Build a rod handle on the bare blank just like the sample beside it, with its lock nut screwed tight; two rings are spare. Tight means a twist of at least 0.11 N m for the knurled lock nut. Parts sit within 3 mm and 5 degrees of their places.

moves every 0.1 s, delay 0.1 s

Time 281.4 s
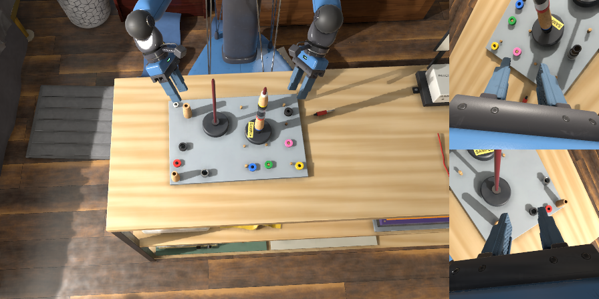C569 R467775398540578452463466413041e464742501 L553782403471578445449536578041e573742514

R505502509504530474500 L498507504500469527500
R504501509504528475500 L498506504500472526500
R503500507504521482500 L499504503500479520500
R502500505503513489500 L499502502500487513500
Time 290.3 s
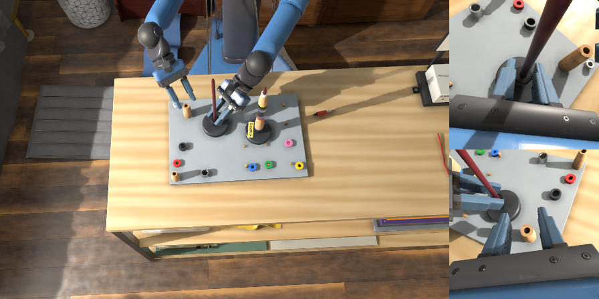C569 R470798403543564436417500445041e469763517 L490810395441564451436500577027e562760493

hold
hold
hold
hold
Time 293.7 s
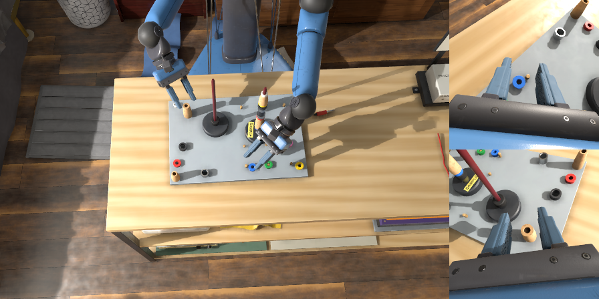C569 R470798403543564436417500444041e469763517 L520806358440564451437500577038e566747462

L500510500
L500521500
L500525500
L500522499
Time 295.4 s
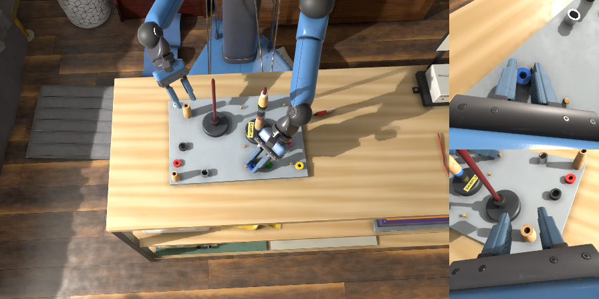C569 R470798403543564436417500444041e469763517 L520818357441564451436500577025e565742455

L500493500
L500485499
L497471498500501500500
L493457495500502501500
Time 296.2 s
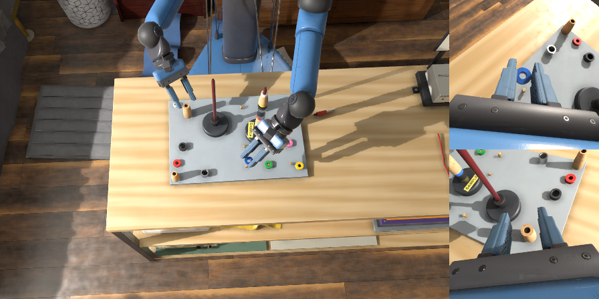C569 R470798403543564436417500444041e469763517 L515792353438564453439499579025e564745459

L488447496499505501500
L489447502500504500500
L489448511500504500500
L488451519500504500500
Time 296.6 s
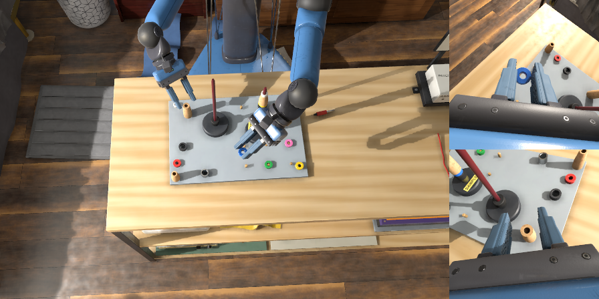C569 R470798403543564436417500444041e469763517 L510769353435563457444499583025e563742456

L489459529500503499500
L490465537500502498500
L490473544
L490479548501499499500
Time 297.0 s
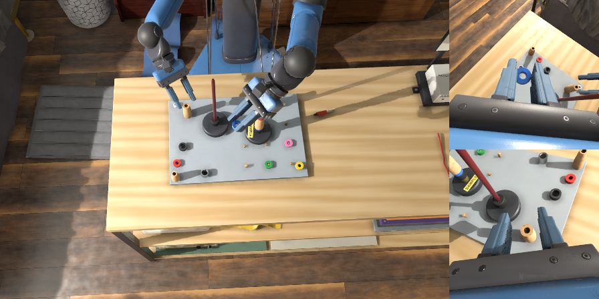C569 R470798403543564436417500444041e469763517 L505751366435564459447501585025e561745460

L491484551501498499500
L492488552501498499500
L491491550500497500500
L490492546500497501500
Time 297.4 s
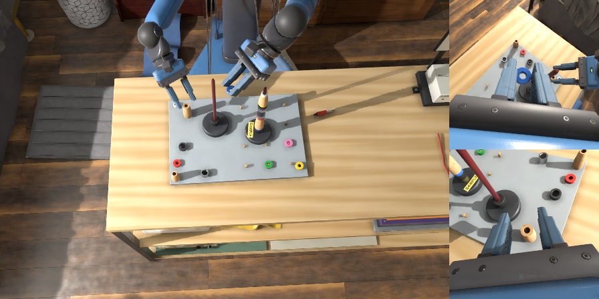C569 R470798403543564436417500444041e469763517 L502744388437565457444501583025e560752473

L488494531
L488496515501499501500
L492498505
L497500500500500500500
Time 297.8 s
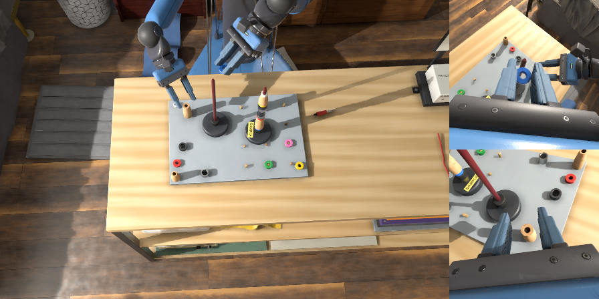C569 R470798403543564436417500444041e469763517 L497742400438564456442500581025e559756481

L500500499
hold
hold
hold
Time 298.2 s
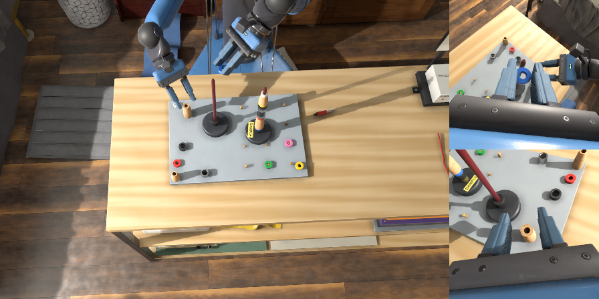C569 R470798403543564436417500444041e469763517 L497742400438564456442500581025e559756481

hold
L500500501
hold
hold
hold
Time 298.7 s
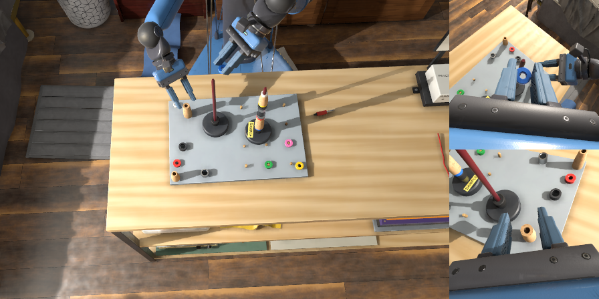C569 R470798403543564436417500444041e469763517 L497742400438564456442500581025e559756481

L494500496
L487502491
L485503489
L486504490
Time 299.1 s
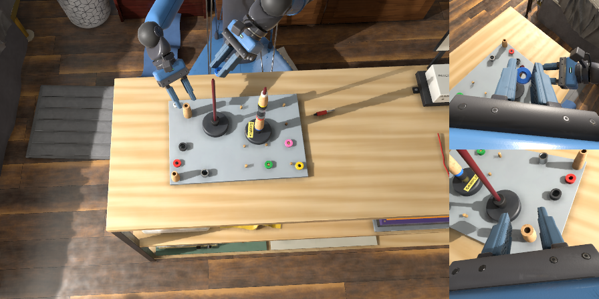C569 R470798403543564436417500445041e469763517 L493743397438565456442500581025e557755480

L491504493
L496506497
L499510500
L500516501
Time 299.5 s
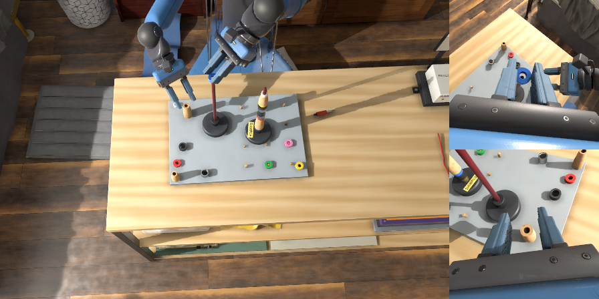C569 R470798403543564436417500445041e469763517 L490745395438564456442500581025e555754478

L500525500
L500534500
L500544500
L500549500
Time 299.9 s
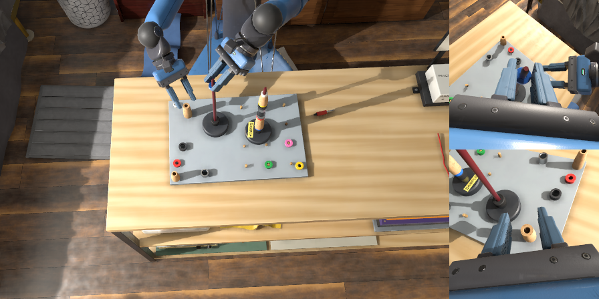C569 R470798403543564436417500444041e469763517 L490758395438564456442500581025e558756483

L500552501
R500501500 L500552501
R499506501 L500552500
R499513503 L500552500
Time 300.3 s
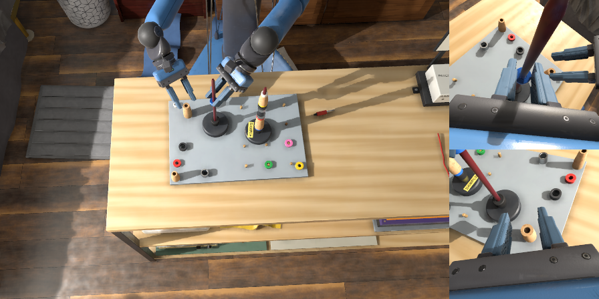C569 R470798403543564436417500444041e469763517 L490781395438564456442500581025e561759490

R499523502 L500550500
R499531501 L500545500
R500530501 L500535500
R500524500 L500525501
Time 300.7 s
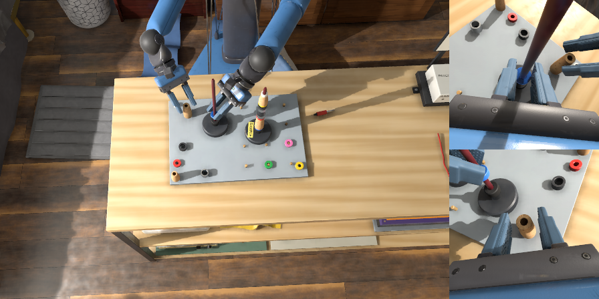C569 R469809404543564436417500444041e469763517 L490802395438564456442500581025e562760492

R500516500 L500514501
R500509501 L500507500
hold
R500500500
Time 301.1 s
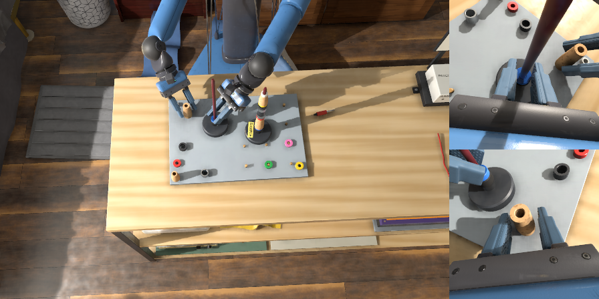C569 R469815404543564436417500445041e469763516 L490807395438564456442500581025e562760492

R500500500500500500460 L500500500500500500515
L500500500500500500513
hold
hold
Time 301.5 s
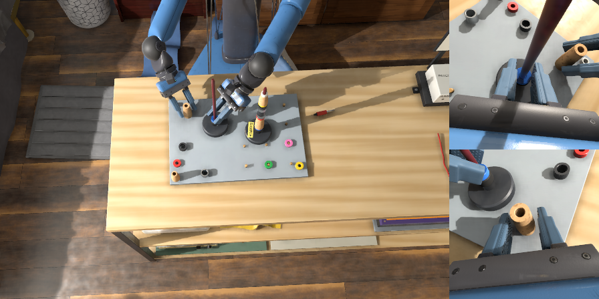C569 R469816404543564436417500445033e469763516 L490807395438564455442500581025e562760492

hold
hold
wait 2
R500492500 L505499504
R500482500 L512498509
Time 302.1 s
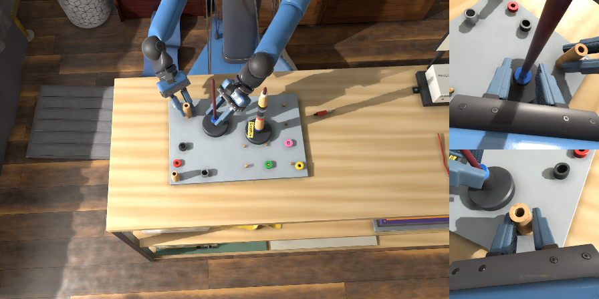C569 R469816404543564436417500445027e469763516 L490808395438564456442500581038e562760492

R502468499 L522495515
R505455499500499499500 L531490519500499500500
R507448500499497498500 L536484517500497500500
R509446501499496497500 L539480513500496500500
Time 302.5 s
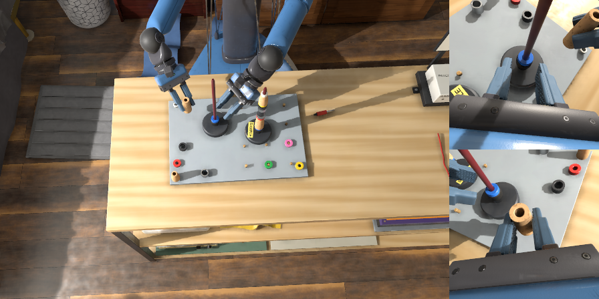C569 R470802404543564436417500444027e469763517 L499805401438564455441500581038e567762500

R510446502499494497500 L541481510500495500500
R511446503499493498500 L541484510500495500500
R511446503500493498500 L540487512500496500500
R511446503500492499500 L538491514500496500500
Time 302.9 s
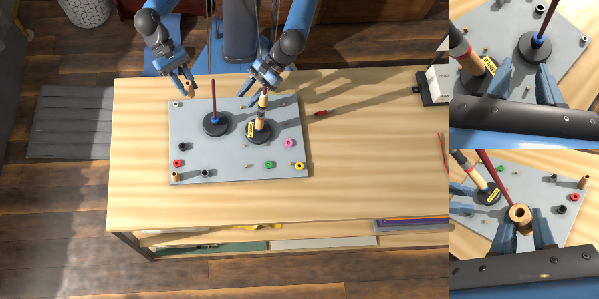C569 R474778405550561439422502438027e468763514 L516797406441564451436500577038e573763512

R512446503500492501500 L528495513500496500500
R513447502501494502500 L516498509500497500500
R514450501501496502500 L507500505
R515454501501498502500
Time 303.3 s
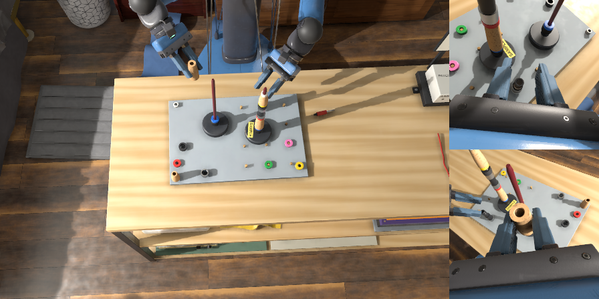C569 R480755406555562444428502431027e464763503 L529794412444564448432500573038e575763521

R512466500500499502500
R509479499
R505490500
hold
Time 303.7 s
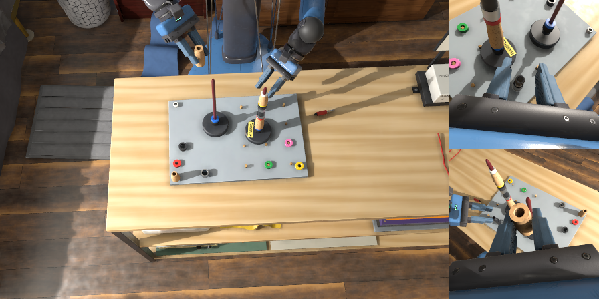C569 R485740406554564446429500429027e463762491 L529794412444564448432500573038e575763521

R500499500
hold
R501500499
R504501493
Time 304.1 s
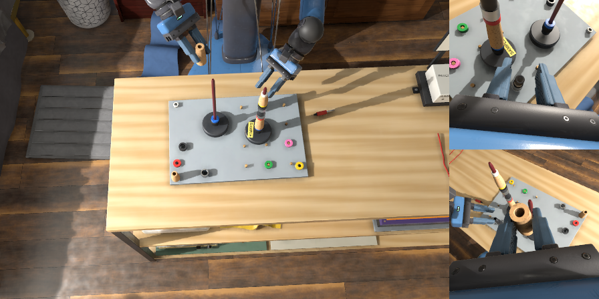C569 R485739406554564446429500429027e463761490 L529794412444564448432500573038e575763521

R508502487
R512501482
R514500479
R513501481
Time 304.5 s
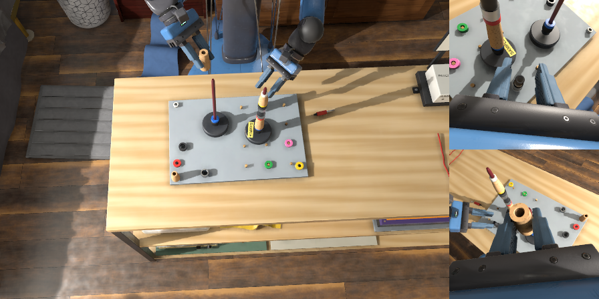C569 R488740401554564446430500429027e463761486 L529794412444564448432500573038e575763521

R510503485
R505505491
R502506497
R501510500
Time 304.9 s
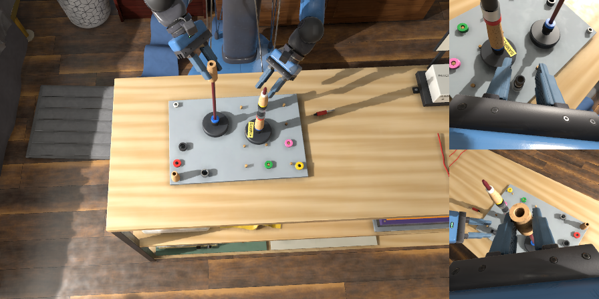C569 R493741394554564446430500429027e464760483 L529794412444564448432500573038e575763521

R500515500
R500524500
R500533500
R500542500
